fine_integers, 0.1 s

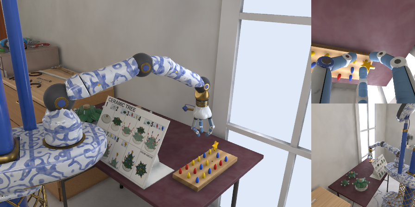R 707 26 854, 8 0 -100, 99 11 8, 30, tips 0 -23 146, 20 11 146, -20 12 147. Base. Camera -10 -1055 1514, 37 85 -37, 92 -39 1
70734,2636,85432,20483,22993,890,3001,0,-2302,14610,1973,1103,14622,-2028,1165,14678,0,0,0

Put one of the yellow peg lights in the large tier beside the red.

72286,-1021,83026,20461,23026,895,2950,0,-2311,14609,1945,1116,14622,-2015,1167,14683,-12,6,2
